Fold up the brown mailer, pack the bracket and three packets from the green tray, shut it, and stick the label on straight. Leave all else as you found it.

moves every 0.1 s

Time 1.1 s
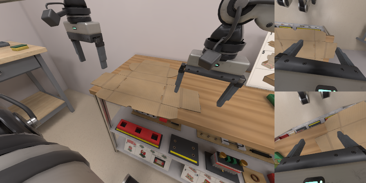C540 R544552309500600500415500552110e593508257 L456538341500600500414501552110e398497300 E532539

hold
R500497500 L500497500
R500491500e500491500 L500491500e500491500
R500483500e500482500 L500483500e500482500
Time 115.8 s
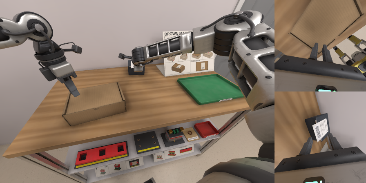C541 R497567402495554584496416554054e561512325 L437563325509600498581492442001e395512264 E478540

L490492513497458494500
L490492513498458494500
L489492514498458495500
L489491514497458495500e500493497
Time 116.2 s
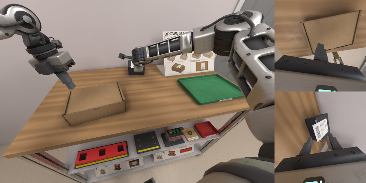C541 R497567402495554584497416554054e561512325 L433559330517599503599483501000e394511263 E478540

L490491513497459495500
L494495509499473496500
hold
L500500501500499500500
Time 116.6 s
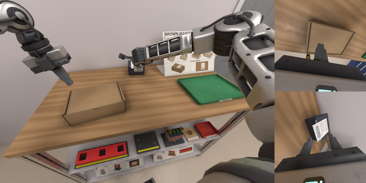C541 R497567402495555584497416554054e561512325 L431558333520598507592479532000e394509262 E478540

hold
hold
R499506510
R499512519
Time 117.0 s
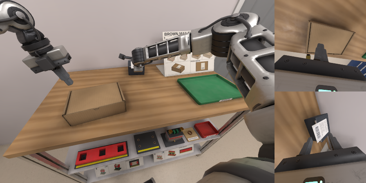C541 R497568403495554584497416554054e560513326 L431557334520598507592479532000e394509263 E478540

R499514522
R499511518
R499506510
hold
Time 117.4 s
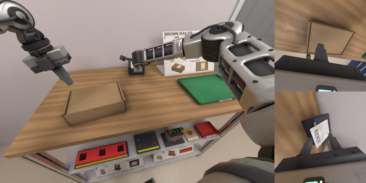C541 R497573411495555584497416554054e556517327 L431557334520598507592479532000e395509262 E478540

hold
R500500500500500500460
R501500500500500500460
R500500500500500500460
R501498504501500500475
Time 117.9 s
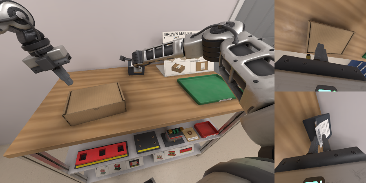C540 R497572410495554584497416554014e556517327 L431557334520598507592479532000e394509263 E478540

R500503503500500500500
hold
R500498499
R500486495
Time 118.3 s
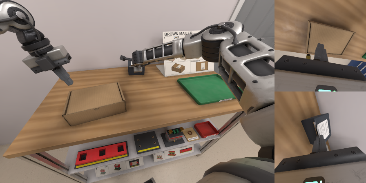C541 R497573411495554584497416554000e556517327 L431558334520598507592479532000e395509262 E478540

R500472490
R500465486
R498468485
R493474480500499500500
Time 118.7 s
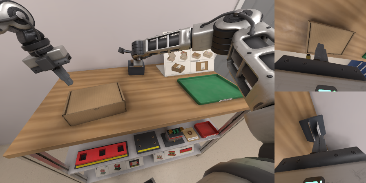C541 R497560405495554584497416554000e560511325 L431557334520598507592479532000e395509262 E478540

R487480472500498500500e503483494
R478488463500496500500e498485495
R472496456500495500500e493489497
R469500453500495500500e489491498
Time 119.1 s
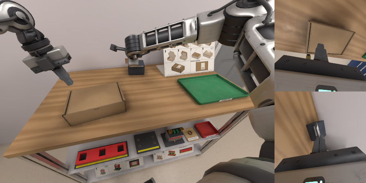C541 R488554390490554583494416554000e560505323 L431558334520598506592479532000e395509262 E478540

R469499452500495500500e485491498
R469499452500495500500e482491498
R469500452499494500500
R469500452499494500500
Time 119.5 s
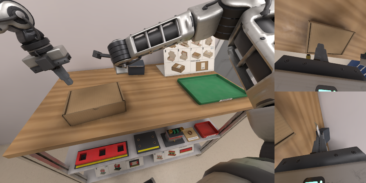C541 R475554369483554582490416553000e552501322 L431557334520598506592479532000e395509262 E478540

R469500453500495499500
R469500453500495500500
R469500453500495500500e468492494
R472500456500495500500e468492492
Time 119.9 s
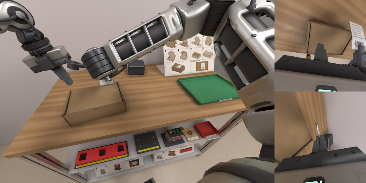C541 R462554349477554581485416552000e540498320 L431557334520598506593479532000e395509262 E478540

R475499461500495500500
R483500474
R491500487 L500500500
R496500495500499500500
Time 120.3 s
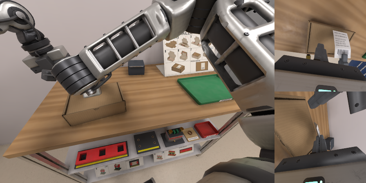C541 R454554337474554580483416551000e531497318 L431557334520598507593479532000e395509262 E478540

R499500498
R500500499
hold
hold
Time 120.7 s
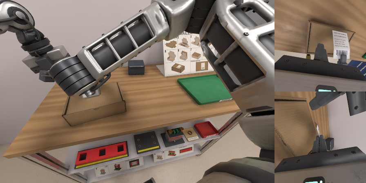C541 R454554336473554580483416551000e530497318 L431557334520598507592479532000e394509262 E478540

R501505498
R502509496
R502511495
R502510495500501499500
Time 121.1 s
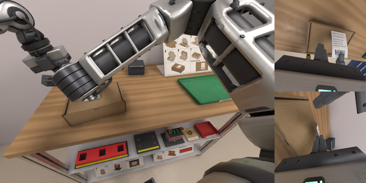C541 R454557335473554580483416551000e529498318 L430557334520598507592479532000e395509262 E478540

R502510494
R503509493
R503510493
R502511493 L502501501
